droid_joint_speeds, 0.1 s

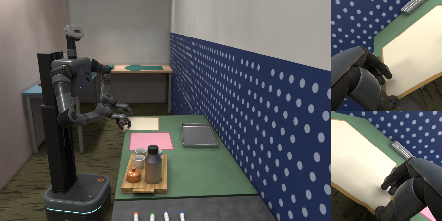R joints 20 39 -82 116 -32 -69 89, 410 10 15, 31 7 -95, 92 21 32, 32, tips 17 22 124, 26 71 125, 6 71 125, -13 40 67. L joints 5 78 -77 131 -40 -70 119, 360 241 18, 30 6 -95, -93 -20 -31, 33, tips 17 -22 124, 26 -71 124, 6 -71 124, -13 -40 67. Torso joints 666. Base. Camera 946 -1743 736, -13 94 -31, 99 14 2

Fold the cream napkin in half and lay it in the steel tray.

[-0.18, 0.04, -0.14, -0.21, -0.87, 0.09, 0.43, 0.66, 0.000, 0.000, 0.000, 0.000, 0.000, 0.000, 0.000, 0.000, 0.000, 0.000, 0.000, 0.000, -0.16, -0.26, -0.09, -0.31, -0.67, -0.25, 0.23, 0.67, 0.000, 0.000, 0.000, 0.000, 0.000, 0.000, 0.000, 0.000, 0.000, 0.000, 0.000, 0.000, 0.000, 0.000, 0.000, 0.00]
